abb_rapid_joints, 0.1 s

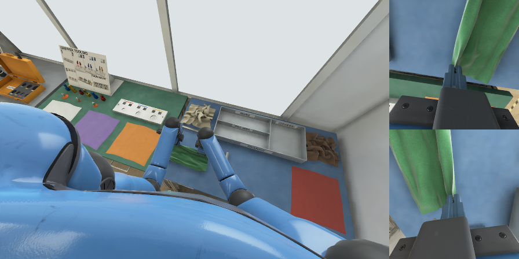R joints -39 15 77 0 -92 -49, 429 69 62, 0 0 -100, 100 -2 0, 2. L joints 4 0 96 0 -96 -95, 441 239 64, 1 0 -100, -100 3 -1, 2. Torso joints 806. Base. Camera 95 20 896, 49 15 -86, 29 -96 0
T_ROB_R: MoveAbsJ [-39.1,15.4,76.9,0.2,-92.5,-49.5], vmax, fine, tool0;
T_ROB_R: g_MoveTo 1.9;
T_ROB_L: MoveAbsJ [3.8,0.5,96.1,0.1,-96.1,-95.3], vmax, fine, tool0;
T_ROB_L: g_MoveTo 2.0;
Set_torso [805.9];
Set_base [0.0,0.0,0.0];

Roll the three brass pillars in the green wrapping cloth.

T_ROB_R: MoveAbsJ [-40.2,13.8,83.1,0.2,-97.2,-48.4], vmax, fine, tool0;
T_ROB_R: g_MoveTo 0.0;
T_ROB_L: MoveAbsJ [3.9,-1.6,102.4,0.1,-100.3,-95.4], vmax, fine, tool0;
T_ROB_L: g_MoveTo 0.0;
Set_base [0.0,-0.1,0.0];
